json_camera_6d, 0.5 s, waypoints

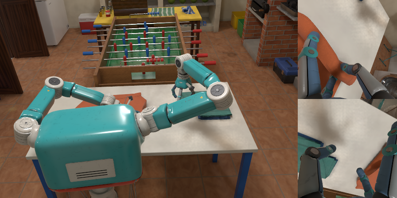R 182 -10 1463, 4 82 57, -92 -19 34, 64, tips 0 -39 123, 96 0 109, 0 39 123, -96 0 109. L -55 123 1551, 77 50 39, 63 -66 -40, 0, tips 0 -11 117, 75 0 122, 0 -24 121, -75 0 122. Base. Camera 1055, -5 -83 -56
{"right": {"position": [0.182, -0.010, 1.463], "rotation": [-0.383, 0.542, -0.748, -0.923, -0.186, 0.337], "gripper": 0.064, "thumb": [0.000, -0.039, 0.123], "index": [0.096, 0.000, 0.109], "middle": [0.000, 0.039, 0.123], "ring": [-0.096, 0.000, 0.109]}, "left": {"position": [-0.055, 0.123, 1.551], "rotation": [-0.053, -0.556, 0.829, 0.632, -0.662, -0.403], "gripper": 0.000, "thumb": [0.000, -0.011, 0.117], "index": [0.075, 0.000, 0.122], "middle": [0.000, -0.024, 0.121], "ring": [-0.075, 0.000, 0.122]}, "base": [0.000, 0.000, 0.000]}

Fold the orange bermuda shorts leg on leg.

{"right": {"position": [0.180, -0.011, 1.464], "rotation": [-0.382, 0.542, -0.749, -0.923, -0.185, 0.337], "gripper": 0.065, "thumb": [0.000, -0.039, 0.123], "index": [0.095, 0.000, 0.109], "middle": [0.000, 0.039, 0.123], "ring": [-0.095, 0.000, 0.109]}, "left": {"position": [-0.052, 0.123, 1.548], "rotation": [-0.045, -0.557, 0.830, 0.631, -0.659, -0.408], "gripper": 0.000, "thumb": [0.000, -0.032, 0.094], "index": [0.075, 0.000, 0.122], "middle": [0.000, 0.016, 0.091], "ring": [-0.076, 0.000, 0.122]}, "base": [0.003, 0.000, -0.001]}
